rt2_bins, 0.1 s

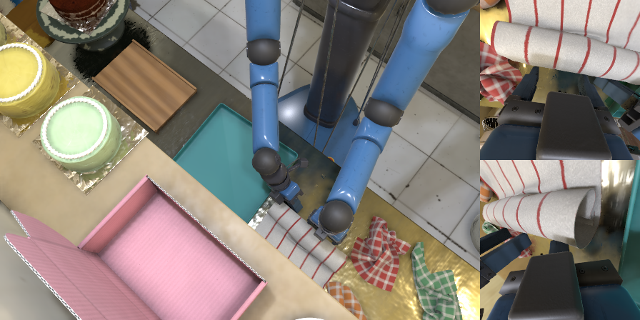R 480 146 840, 11 56 -82, -17 -80 -58, 0. L 508 248 878, -1 -1 -100, -17 -98 1, 80. Base. Camera 769 198 2078, -25 -22 -94, -53 85 -5

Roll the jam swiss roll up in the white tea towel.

0 129 128 128 128 128 128 254 130 128 129 128 128 128 38 128 128 128
